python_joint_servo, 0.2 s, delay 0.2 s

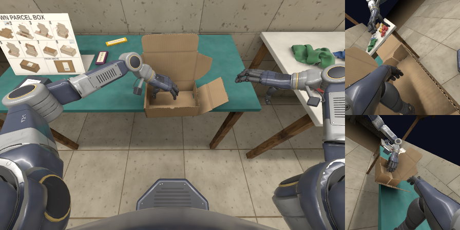R joints 71 57 -58 74 104 -87 -69, 495 -333 913, 17 33 -93, 42 83 37, 96, tips 15 -37 106, 21 130 107, 4 130 108, -13 131 104, -31 125 83. L joints 29 75 -90 71 103 -57 -58, 541 38 833, 10 0 -99, -1 100 0, 85, tips 15 3 125, 21 -97 126, 4 -97 125, -13 -97 122, -28 -97 106. Torso joints 521. Base. Head 0 58. Camera 103 -1 1367, 53 0 -85, 0 -100 0
right.servo_j([1.245, 0.991, -1.004, 1.288, 1.812, -1.523, -1.212])
right.gripper.move(0.096)
right.move_thumb(0.015, -0.037, 0.106)
right.move_index(0.021, 0.130, 0.107)
right.move_middle(0.004, 0.130, 0.108)
right.move_ring(-0.013, 0.131, 0.104)
right.move_little(-0.031, 0.125, 0.083)
left.servo_j([0.513, 1.309, -1.578, 1.243, 1.802, -0.995, -1.020])
left.gripper.move(0.085)
left.move_thumb(0.015, 0.003, 0.125)
left.move_index(0.021, -0.097, 0.126)
left.move_middle(0.004, -0.097, 0.125)
left.move_ring(-0.013, -0.097, 0.122)
left.move_little(-0.028, -0.097, 0.106)
torso.move(0.521)
base.move(0.000, 0.000, 0.000)
head.move(0.000, 1.011)

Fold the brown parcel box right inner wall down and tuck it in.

right.servo_j([1.246, 0.991, -1.003, 1.288, 1.812, -1.525, -1.213])
right.move_middle(0.004, 0.131, 0.108)
left.servo_j([0.520, 1.280, -1.593, 1.246, 1.776, -0.968, -1.012])
left.gripper.move(0.084)
left.move_thumb(0.015, 0.002, 0.125)
left.move_little(-0.028, -0.098, 0.106)
head.move(-0.002, 1.010)
